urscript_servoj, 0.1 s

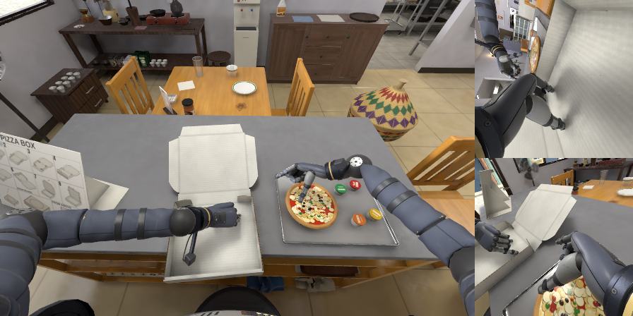R joints 30 46 -44 83 107 -58 -16, 487 -165 90, -42 58 -70, 82 58 -1, 72, tips 15 -12 123, 15 106 124, 7 44 74, -10 40 66, -21 39 59. L joints 43 44 -93 114 9 -31 1, 404 47 15, 53 -2 -85, -1 100 -3, 51, tips 9 0 125, 14 -87 128, 6 -45 63, -10 -43 56, -22 -41 51. Torso joints 832. Base. Camera 124 3 679, 64 2 -77, 4 -100 0
servoj([0.5318, 0.7983, -0.7683, 1.4426, 1.8734, -1.0047, -0.2812]) # right
rq_move(65) # right
set_thumb([0.015, -0.012, 0.123]) # right
set_index([0.015, 0.106, 0.124]) # right
set_middle([0.007, 0.044, 0.074]) # right
set_ring([-0.010, 0.040, 0.066]) # right
set_little([-0.021, 0.039, 0.059]) # right
servoj([0.7533, 0.7670, -1.6283, 1.9819, 0.1641, -0.5427, 0.0134]) # left
rq_move(120) # left
set_thumb([0.009, 0.000, 0.125]) # left
set_index([0.014, -0.087, 0.128]) # left
set_middle([0.006, -0.045, 0.063]) # left
set_ring([-0.010, -0.043, 0.056]) # left
set_little([-0.022, -0.041, 0.051]) # left
set_torso([0.832])
set_base([0.000, 0.000, 0.0000])

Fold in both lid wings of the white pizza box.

servoj([0.4280, 0.9496, -0.7605, 1.7090, 1.7531, -0.7873, -0.0531]) # right
rq_move(66) # right
servoj([0.7515, 0.6715, -1.5740, 1.9116, 0.1760, -0.6394, 0.0624]) # left
rq_move(165) # left
set_thumb([0.014, -0.007, 0.127]) # left
set_index([0.015, -0.087, 0.128]) # left
set_ring([-0.010, -0.044, 0.056]) # left
